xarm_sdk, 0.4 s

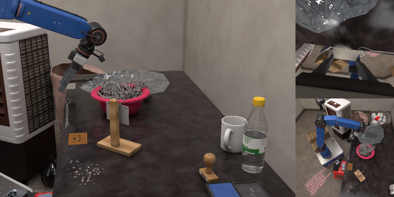R 501 401 50, -41 -40 -82, 70 -72 0, 87. Camera 1750 -671 564, -55 76 -34, 81 59 0
arm.set_servo_cartesian([501.1, 400.8, 49.5, 179.9, 34.7, 44.3])
arm.set_gripper_position(580)

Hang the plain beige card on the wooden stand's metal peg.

arm.set_servo_cartesian([563.1, 388.0, 87.2, 173.9, 27.7, 31.5])
arm.set_gripper_position(558)
